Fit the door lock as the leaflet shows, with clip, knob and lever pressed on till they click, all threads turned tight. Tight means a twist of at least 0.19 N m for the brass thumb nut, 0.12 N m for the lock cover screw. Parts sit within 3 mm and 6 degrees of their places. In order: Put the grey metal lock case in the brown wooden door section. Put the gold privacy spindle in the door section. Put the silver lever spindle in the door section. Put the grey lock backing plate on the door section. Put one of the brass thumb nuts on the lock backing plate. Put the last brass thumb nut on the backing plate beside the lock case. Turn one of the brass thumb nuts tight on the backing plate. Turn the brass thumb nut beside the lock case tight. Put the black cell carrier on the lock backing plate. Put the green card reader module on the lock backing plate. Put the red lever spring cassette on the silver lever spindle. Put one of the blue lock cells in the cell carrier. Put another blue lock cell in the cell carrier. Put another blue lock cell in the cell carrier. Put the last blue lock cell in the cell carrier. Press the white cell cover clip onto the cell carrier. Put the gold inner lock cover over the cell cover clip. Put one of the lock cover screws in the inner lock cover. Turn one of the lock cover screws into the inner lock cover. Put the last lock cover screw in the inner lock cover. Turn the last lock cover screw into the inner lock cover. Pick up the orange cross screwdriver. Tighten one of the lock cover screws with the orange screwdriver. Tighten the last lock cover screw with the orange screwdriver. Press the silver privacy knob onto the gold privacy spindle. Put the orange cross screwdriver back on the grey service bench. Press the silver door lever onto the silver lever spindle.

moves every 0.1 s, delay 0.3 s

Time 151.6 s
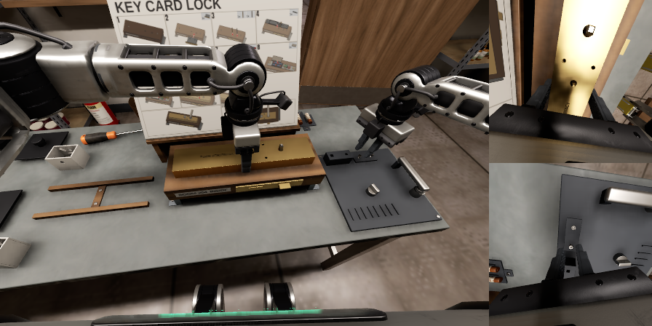C553 R588610343500600500546500411022e615543277 L499594324500600501513501401066e430532306 E499553

hold
L500500500500500500510
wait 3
R500501500 L500499500
R500504499 L500492500
R500509499 L498483500500499500500
R500511499 L491472503500492499500
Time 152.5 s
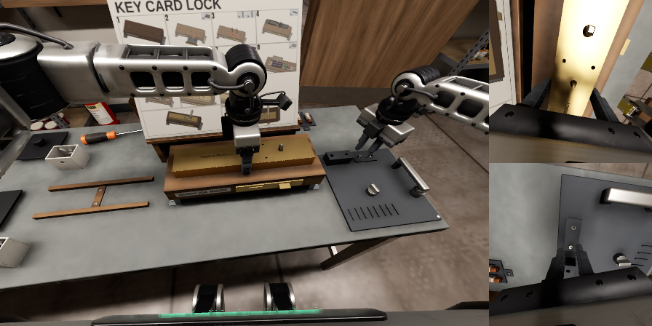C553 R588610343500600500546500411022e615543277 L499594324500600500513500401076e430532306 E499553

R500510499 L481465506499483498500e480480495
R499506500 L467469511499472497500
R499502500 L456477515499464497500
L451481517500459496500
R500499500500500500478 L451481517500458496470
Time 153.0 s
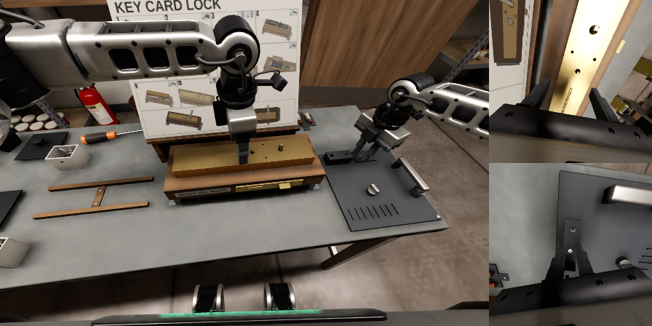C553 R588614342500600500546500411022e615544277 L497585325501600501521500402076e425526305 E499553

L451481517501459496500
L450481517502459497500
R500500500 L450481517502458497500
L450481518502458497500
L450481518503459498500
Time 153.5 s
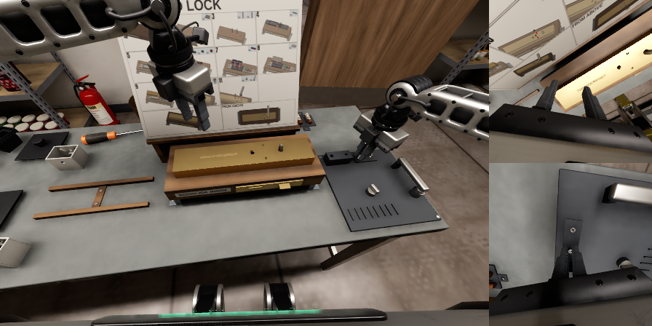C553 R588615342500600500546500411008e615545277 L470572334508600504583496444046e404522295 E499553

L449481518504459499500
L449480518504459499500e486489483
L449483518504459499500e490490487
L449493517504459500500
L450506516504460501500
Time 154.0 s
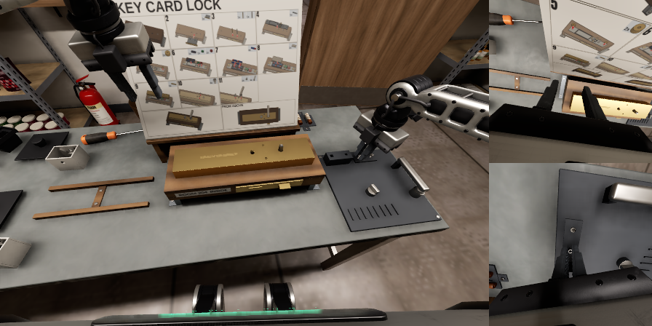C553 R588615342500600500546500411008e615545277 L443562343506599515598492517046e391519284 E499553

L455523515503464501500
L461535513503469502500
L463542511502471502500
L463542511503471502500
L463542511503471502500
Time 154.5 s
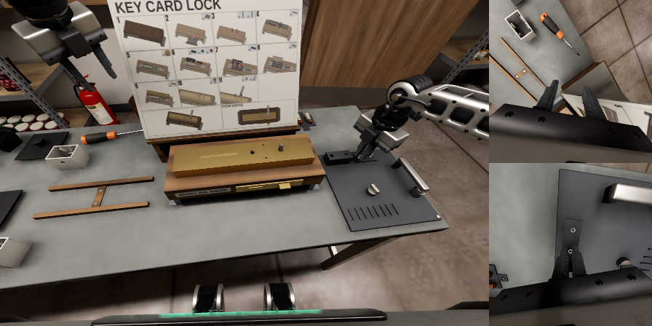C553 R588615342500600500546500411008e615544277 L417561352493597521561488578046e386519279 E499553

L463541511502471502500
L463541510502471503500
L464541509502471503500
L467541509502473503500
L471540508501476502500
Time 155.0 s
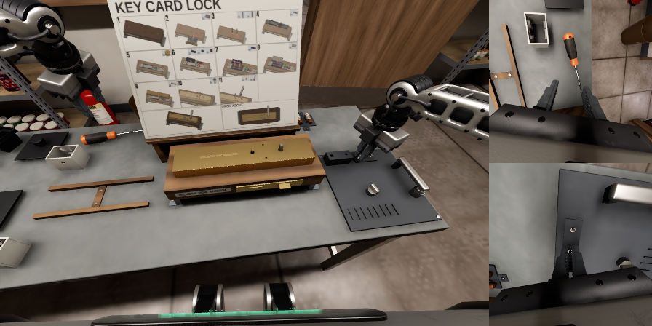C553 R588615342500600500546500411008e615544277 L397584358479596517512486598046e387527280 E499553

L482533505501485502500
L493523502
L499511501
hold
hold
